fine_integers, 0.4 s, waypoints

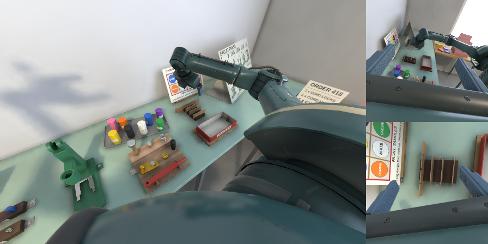R 539 -423 185, 25 -49 -84, -95 -28 -13, 110. L 500 149 480, -2 -100 -7, -100 2 7, 110. Base. Head -36 45. Camera 95 -48 517, 57 -42 -70, -59 -81 0
53861,-42307,18501,22127,-17166,7624,11000,50026,14945,48050,12758,-12204,11103,11000,0,0,0,-6332,7815

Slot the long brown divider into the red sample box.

51806,-42633,17311,21810,-17016,5967,11000,50059,14951,47974,12755,-12203,11101,11000,-12,-5,0,-6224,7692
